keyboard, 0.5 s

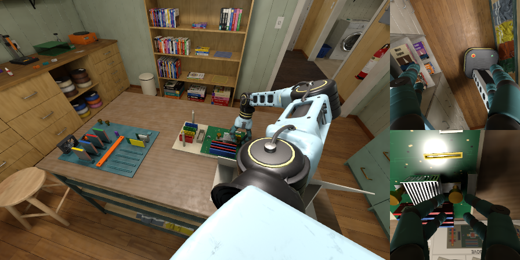R 234 584 532, -7 97 -21, 95 0 -30, 30, tips 19 -23 131, 19 23 131, -19 23 131, -19 -23 131. L -409 428 -232, 0 100 0, 58 0 82, 112, tips 19 66 131, 19 -66 131, -19 -66 131, -19 66 131. Base. Head -55 44. Camera 659, 0 70 72, 100 0 0

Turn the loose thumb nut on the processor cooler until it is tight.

R> d16 w8 q61 x1
